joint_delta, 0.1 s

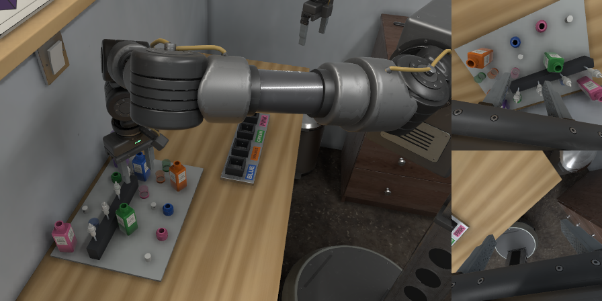R joints 107 33 -112 99 -75 12 155, 541 -265 204, 0 0 -100, 0 -100 0, 110. L joints 112 58 -130 91 -69 11 116, 498 508 155, 0 -1 -100, 8 100 -1, 55. Torso joints 769. Base. Camera -69 847 815, 48 -55 -68, -73 -68 3

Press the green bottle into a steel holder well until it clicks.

R500500500499499501499500 L496534489462501498519500 T499 B500500500
